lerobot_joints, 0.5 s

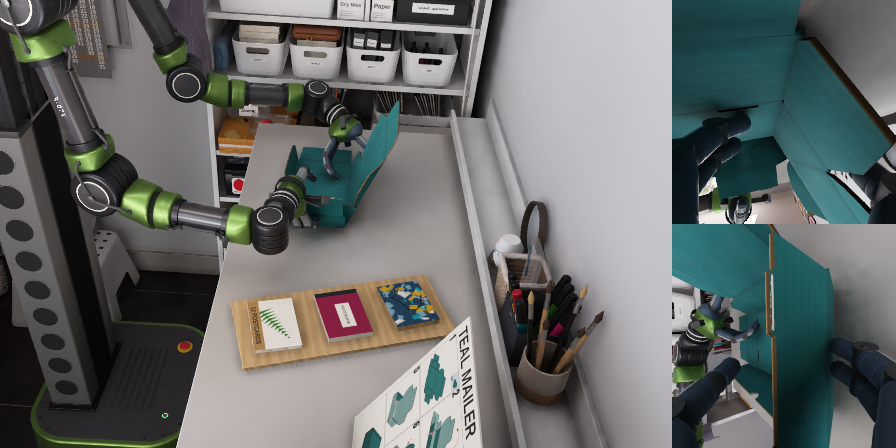R joints 11 5 84 95 -88 76, 555 -85 85, 32 77 -55, 4 -59 -80, 78, tips 0 -48 146, 12 48 147, -12 48 147. L joints 12 15 70 75 -52 150, 642 134 34, 15 -81 -57, 97 0 26, 70, tips 0 46 145, 12 -37 147, -12 -45 147. Torso joints 747. Base. Camera 609 -1318 923, 0 81 -59, 100 3 5
{"right_j1.pos": 10.9, "right_j2.pos": 5.0, "right_j3.pos": 84.0, "right_j4.pos": 95.4, "right_j5.pos": -88.0, "right_j6.pos": 75.9, "right_grip.pos": 62, "right_thumb_x.pos": 0.0, "right_thumb_y.pos": -47.7, "right_thumb_z.pos": 145.5, "right_index_x.pos": 11.5, "right_index_y.pos": 47.6, "right_index_z.pos": 146.5, "right_middle_x.pos": -11.5, "right_middle_y.pos": 47.9, "right_middle_z.pos": 146.6, "left_j1.pos": 11.6, "left_j2.pos": 14.8, "left_j3.pos": 69.8, "left_j4.pos": 74.5, "left_j5.pos": -52.0, "left_j6.pos": 149.8, "left_grip.pos": 55, "left_thumb_x.pos": 0.0, "left_thumb_y.pos": 46.1, "left_thumb_z.pos": 145.5, "left_index_x.pos": 11.5, "left_index_y.pos": -37.0, "left_index_z.pos": 146.7, "left_middle_x.pos": -11.5, "left_middle_y.pos": -44.8, "left_middle_z.pos": 146.9, "t1.pos": 746.8, "forward.pos": 0.0, "left.pos": 0.0, "turn_left.pos": 0.0}

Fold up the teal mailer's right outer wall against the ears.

{"right_j1.pos": 10.0, "right_j2.pos": 5.0, "right_j3.pos": 80.7, "right_j4.pos": 107.1, "right_j5.pos": -87.7, "right_j6.pos": 71.8, "right_grip.pos": 51, "right_thumb_x.pos": 0.0, "right_thumb_y.pos": -37.9, "right_thumb_z.pos": 143.6, "right_index_x.pos": 11.5, "right_index_y.pos": 42.2, "right_index_z.pos": 146.5, "right_middle_x.pos": -11.5, "right_middle_y.pos": 43.8, "right_middle_z.pos": 146.4, "left_j1.pos": 11.3, "left_j2.pos": 14.1, "left_j3.pos": 68.9, "left_j4.pos": 75.4, "left_j5.pos": -51.4, "left_j6.pos": 147.4, "left_grip.pos": 73, "left_thumb_x.pos": 0.0, "left_thumb_y.pos": 45.5, "left_thumb_z.pos": 146.0, "left_index_x.pos": 11.5, "left_index_y.pos": -80.3, "left_index_z.pos": 140.0, "left_middle_x.pos": -11.5, "left_middle_y.pos": -44.7, "left_middle_z.pos": 147.0, "t1.pos": 745.8, "forward.pos": 0.0, "left.pos": 0.0, "turn_left.pos": 0.0}
